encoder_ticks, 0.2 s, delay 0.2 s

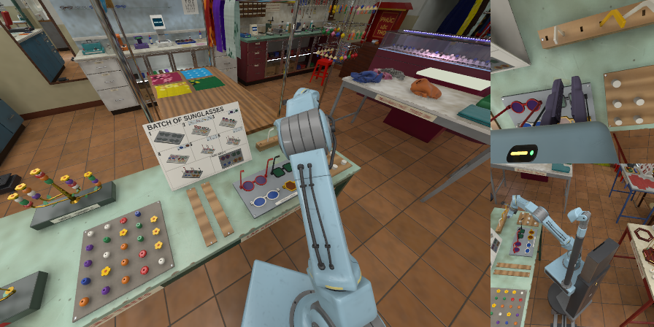R joints -34 46 -41 72 33 68 102, 708 194 160, 30 29 -91, 69 -72 0, 14. Torso joints 450. Base. Head 15 46. Camera 17 205 613, 67 18 -72, 26 -97 0
1656,2568,1582,2866,2419,2826,3208,14,450,0,0,2048,2216,2571

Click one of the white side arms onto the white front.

1673,2671,1576,2648,2372,2928,3301,14,450,0,0,2048,2215,2571
